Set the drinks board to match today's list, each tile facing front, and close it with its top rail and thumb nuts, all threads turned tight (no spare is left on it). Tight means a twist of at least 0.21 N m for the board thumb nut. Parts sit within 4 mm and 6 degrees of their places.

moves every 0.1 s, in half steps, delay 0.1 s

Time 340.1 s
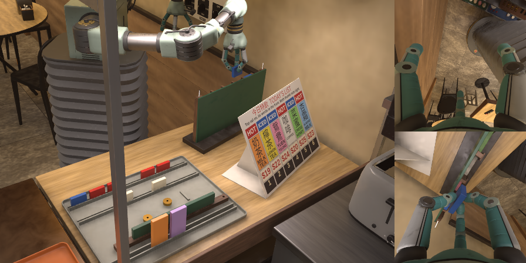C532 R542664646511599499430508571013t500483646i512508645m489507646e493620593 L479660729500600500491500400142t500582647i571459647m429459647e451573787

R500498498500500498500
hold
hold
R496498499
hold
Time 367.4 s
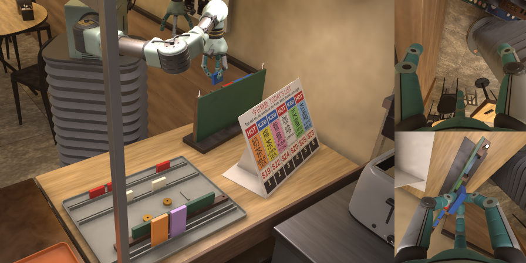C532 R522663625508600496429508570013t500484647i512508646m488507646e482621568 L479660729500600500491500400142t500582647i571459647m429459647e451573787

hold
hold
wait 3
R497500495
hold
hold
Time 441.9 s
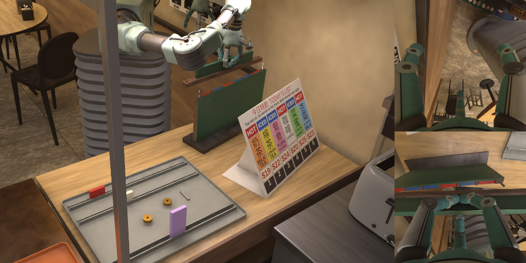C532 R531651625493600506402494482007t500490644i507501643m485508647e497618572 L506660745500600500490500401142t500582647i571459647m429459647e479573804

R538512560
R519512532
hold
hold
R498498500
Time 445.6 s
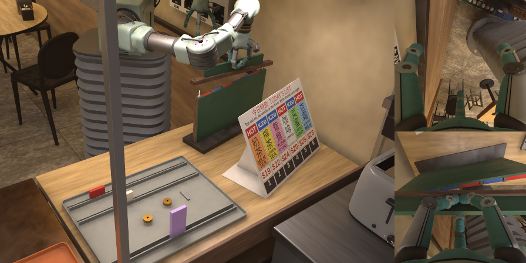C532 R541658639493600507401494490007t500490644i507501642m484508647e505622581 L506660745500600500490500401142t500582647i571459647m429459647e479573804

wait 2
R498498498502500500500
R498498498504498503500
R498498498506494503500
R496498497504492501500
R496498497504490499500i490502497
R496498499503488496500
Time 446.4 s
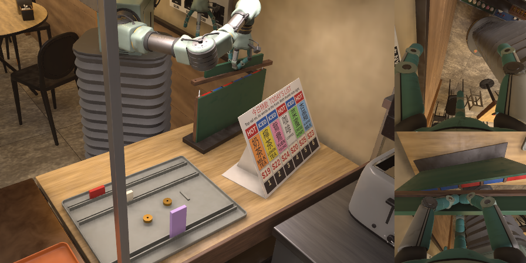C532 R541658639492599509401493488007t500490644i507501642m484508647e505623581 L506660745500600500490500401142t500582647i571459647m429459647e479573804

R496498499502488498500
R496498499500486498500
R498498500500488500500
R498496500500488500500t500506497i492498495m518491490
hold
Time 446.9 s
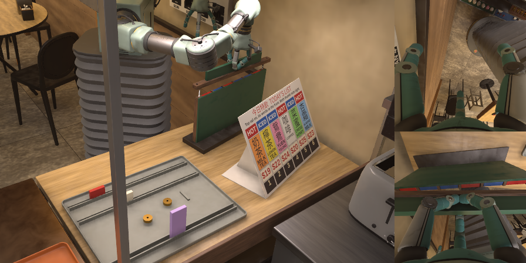C532 R541659639493599509402495480007t500490644i507501643m484508647e505623581 L506660745500600500490500401142t500582647i571459647m429459647e479573804

R498496500500494500500
R496496499500496498500
hold
Ri490500495m515488490
hold
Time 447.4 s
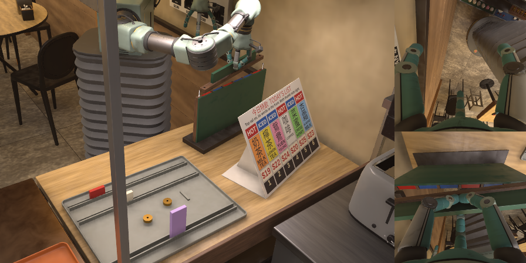C532 R541659639493599509403495476007t500490644i508500643m486509647e505622581 L506660745500600500490500401142t500582647i571459647m429459647e479573804

hold
R496498499500500498500
R496498499501500496500
R494500499
R494500497501500496500
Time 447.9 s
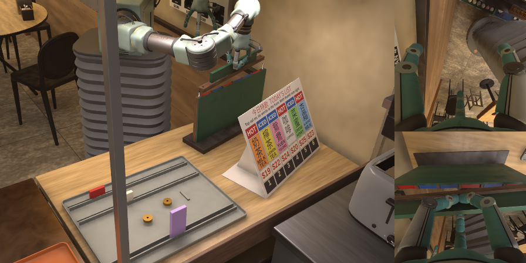C532 R541659639493599509403496476007t500490644i508500642m485509647e504622580 L506660745500600500490500401142t500582647i571459647m429459647e479573804

R496500497503500496500
hold
R496498499t500507496i490501495m515488490
R496498499
hold
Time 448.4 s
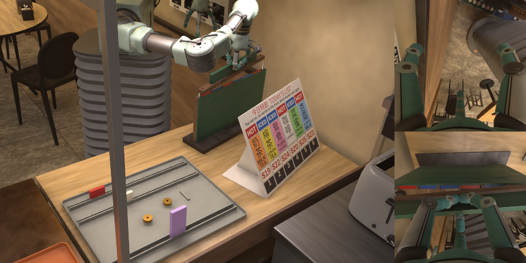C532 R541659639495599510403498476007t500490644i507500642m485509647e504623579 L506660745500600500490500401142t500582647i571459647m429459647e479573804

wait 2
R498498498498502500500
R501500496498504500500m514487490
R503502494498508502500
R503502494498508502500
R503504494500510502500i490502496
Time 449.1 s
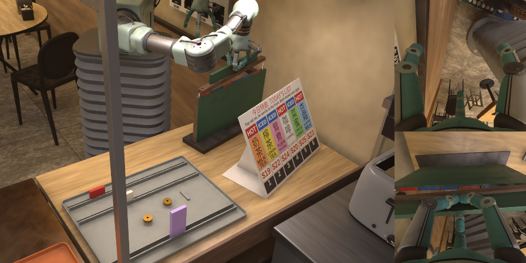C532 R541660638495599509402498478007t500490644i507500642m485508647e504624579 L506660745500600500490500401142t500582647i571459647m429459647e479573804

R503502496
R501500496500506500500
R500498498
hold
hold
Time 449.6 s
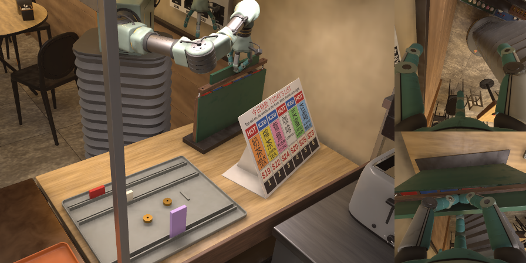C532 R542661637495599509402497482007t500490644i507500642m485508647e504624579 L506660745500600500490500401142t500582647i571459647m429459647e479573804

Rt501507496i490503496m514486490
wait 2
R496498499
R498500500500500502500
R498502502498500502500e505506507
R498502502497500504500e508504512
R498500502495500503500
R500498500495500503500t501507496i489504496m513485490
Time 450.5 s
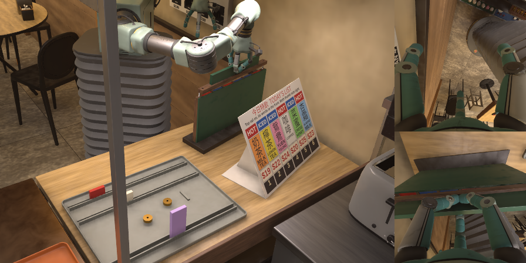C532 R542662638494599508402496482007t500490644i507500642m485508647e504625580 L506660745500600500490500401142t500582647i571459647m429459647e479573804

R500496500495500503500
R500494502495500503500
R498494502
R498492502
hold
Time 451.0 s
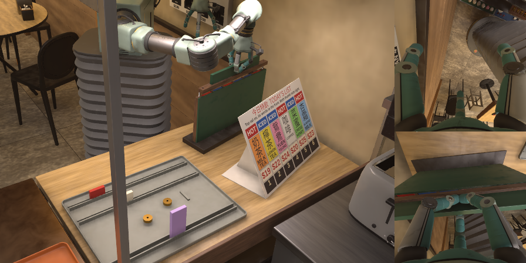C532 R543661638492600505402493482007t500490644i507500642m485508647e505623582 L506660745500600500490500401142t500582647i571459647m429459647e479573804

R498494500500502502500
hold
hold
R496496499500500500500
Rt501507496i489505496m514484490
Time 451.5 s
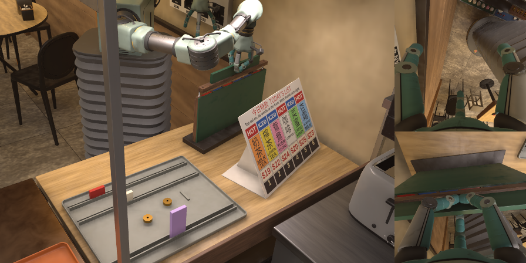C532 R543661638491599505402492482007t500490644i507500642m485508647e506623582 L506660745500600500490500401142t500582647i571459647m429459647e479573804

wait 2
R496496499
R494494501
R491494503
R491494504
R491496504
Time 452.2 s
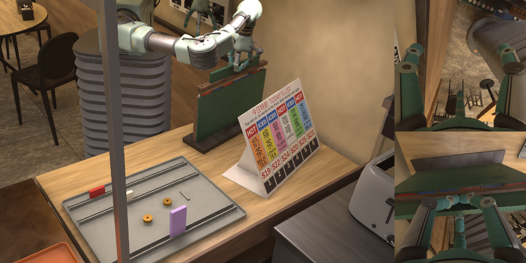C532 R542661638491599505402492482007t500491643i507501642m484508647e506622582 L506660745500600500490500401142t500582647i571459647m429459647e479573804

R491496504
hold
hold
R496498499
hold
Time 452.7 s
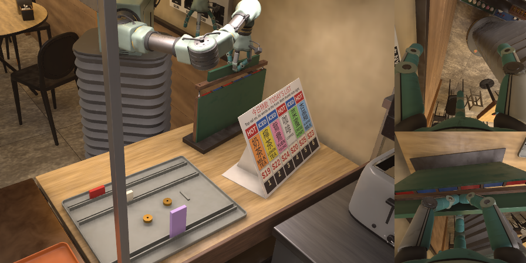C532 R541661639491599505402492482007t500491643i507501642m484508647e506623583 L506660745500600500490500401142t500582647i571459647m429459647e479573804

hold
Rt501507496i489506496
R496498497
R496500497500500498500
R496502497
R496502497
R496504497502500498500
R496506497
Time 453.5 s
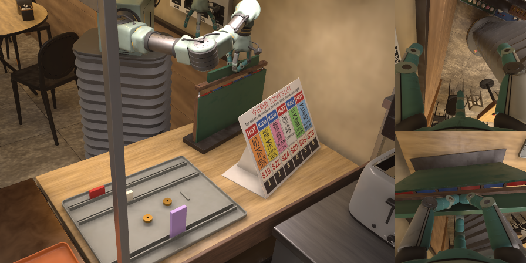C532 R541661639492600505402493482007t500491643i507501642m484508647e506623582 L506660745500600500490500401142t500582647i571459647m429459647e479573804

R496508497503500496500
R496506497
Rt501506497m516486489
R496500499
hold
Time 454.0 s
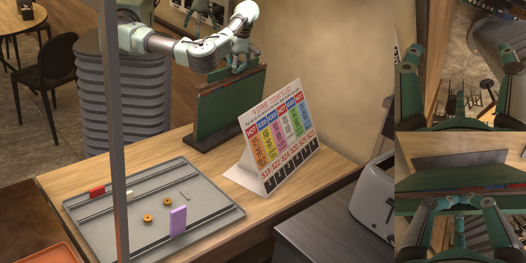C532 R541663639493600506402494481007t500491643i507501642m484507647e505625581 L506660745500600500490500401142t500582647i571459647m429459647e479573804

hold
R498500500
R498504500
R498510500
R498512500
R496514499
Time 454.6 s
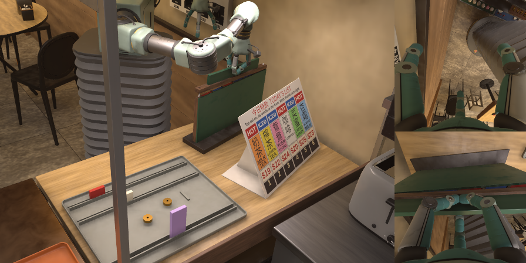C532 R541664639493600506402495481007t500491644i507501642m484507647e505626581 L506660745500600500490500401142t500582647i571459647m429459647e479573804

R496512499
R496510499
R498508500
hold
hold
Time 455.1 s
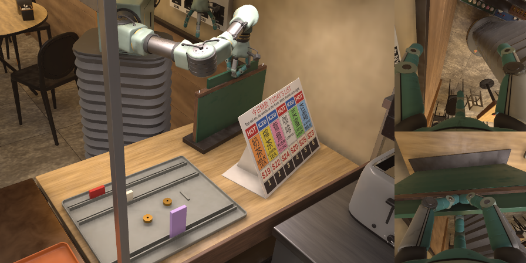C532 R541667639493600506402495481006t500491643i507501642m484507647e505628581 L506660745500600500490500401142t500582647i571459647m429459647e479573804

Rt501506497i490507497
hold
hold
R498496500
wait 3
R496498499t501504498i494504498m510492494
Rt500501500i499501500m502498499
Rt500499500i501501500m499500500
Rt500497500i502501500m498501500
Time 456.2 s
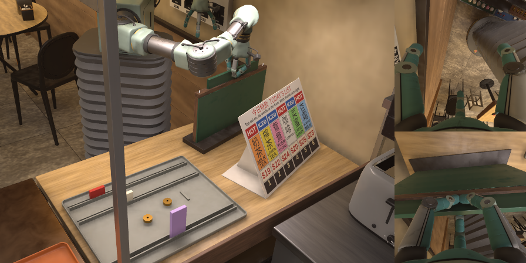C532 R541667639493600506402495481007t500491644i507501642m484508647e505628581 L506660745500600500490500401142t500582647i571459647m429459647e479573804

Rt500496500i503502500m497501500
Rt500492500i507505501m495503499
R498498500t500490502i511509503
Rt500491502m498502499
Ri506506503m500501500
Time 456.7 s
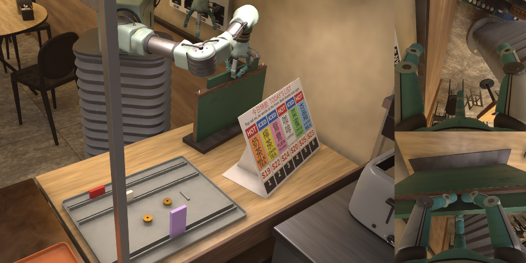C532 R541667639493600506402495482021t500482644i514506644m479511647e505628581 L506660745500600500490500401142t500582647i571459647m429459647e479573804

Rt500497501
R498488498t500498501i502502501
R496466497
R494440491t500498500
R483418472t500499500m500501500
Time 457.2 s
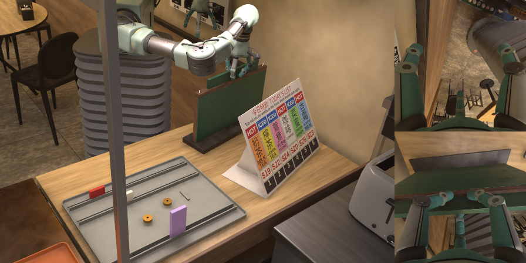C532 R541667639493600506402495482031t500476646i520512646m479512647e505627581 L506660745500600500490500401142t500582647i571459647m429459647e479573804

R469416446500502500500t500499500i501501500m499501500
R453438412500506500500t500499500
R440464385500510500500i502501500
R431486367500516500500t500499500
R428496359498520500500t500499500m499501500
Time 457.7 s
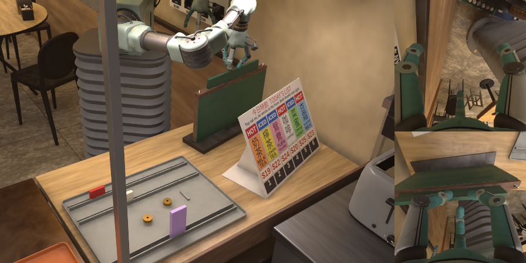C532 R536654628494600506401495484035t500475646i522513646m478513647e498618572 L506660745500600500490500401142t500582647i571459647m429459647e479573804

R426504359498526502500t500499500e389512405
R428510361496530501500t500498500i501501500m499501500e387516415
R427518363496532501500t500499500
R429526365496534499500t500499500i501501500m499500500
R429534367496536499500t500499500
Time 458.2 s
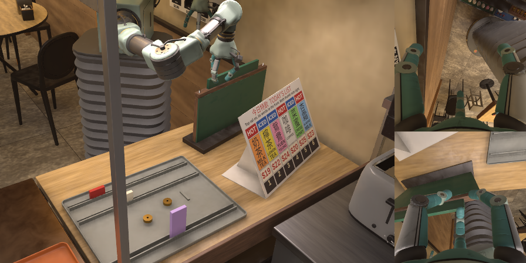C532 R522655602495600506400495501038t500473646i523514646m477514647e476620554 L506660745500600500490500401142t500582647i571459647m429459647e479573804

R430544369496538499500i501500500m498501500
R432552370496540499500t500499500m499501500
R433560374496542499500i501500500
R435566376496542499500
R436572381496542499500
